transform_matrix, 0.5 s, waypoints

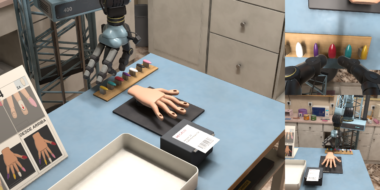R 484 -22 895, 1 -2 -100, 30 -95 2, 19, tips 0 -23 176, 30 125 157, 0 20 178, -30 125 157. Camera 1779 -735 1751, -71 44 -55, 54 84 -2
matrix: 0.954 0.299 0.006 0.484 0.299 -0.954 -0.021 -0.022 -0.001 0.022 -1.000 0.895; gripper: 0.019; thumb: 0.000 -0.023 0.176; index: 0.030 0.125 0.157; middle: 0.000 0.020 0.178; ring: -0.030 0.125 0.157

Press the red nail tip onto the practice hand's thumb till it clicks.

matrix: 0.957 0.290 0.014 0.484 0.291 -0.957 -0.025 -0.022 0.007 0.028 -1.000 0.874; gripper: 0.020; index: 0.030 0.124 0.157; middle: 0.000 0.020 0.179; ring: -0.030 0.124 0.157
